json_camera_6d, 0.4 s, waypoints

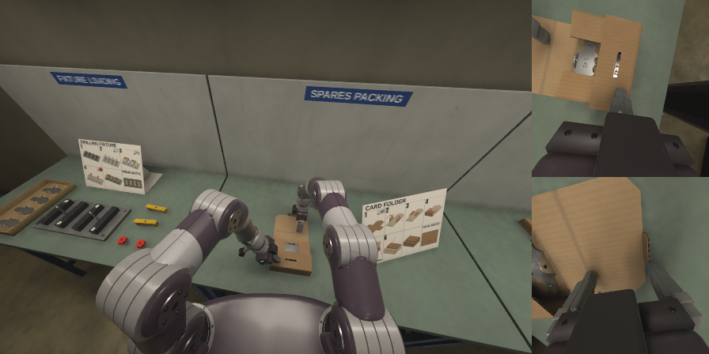R 177 240 945, -1 77 64, 14 -63 76, 94. L 46 350 747, 49 67 55, -12 69 -72, 0. Base. Camera 1706, 0 -72 -70
{"right": {"position": [0.177, 0.240, 0.945], "rotation": [-0.991, -0.097, 0.096, 0.136, -0.634, 0.761], "gripper": 0.094}, "left": {"position": [0.046, 0.350, 0.747], "rotation": [0.860, -0.286, -0.422, -0.124, 0.686, -0.717], "gripper": 0.000}, "base": [0.000, 0.000, 0.000]}

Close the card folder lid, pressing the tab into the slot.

{"right": {"position": [0.176, 0.246, 0.941], "rotation": [-0.991, -0.097, 0.095, 0.135, -0.634, 0.762], "gripper": 0.094}, "left": {"position": [0.046, 0.353, 0.749], "rotation": [0.861, -0.286, -0.421, -0.124, 0.684, -0.718], "gripper": 0.000}, "base": [0.000, 0.000, 0.000]}
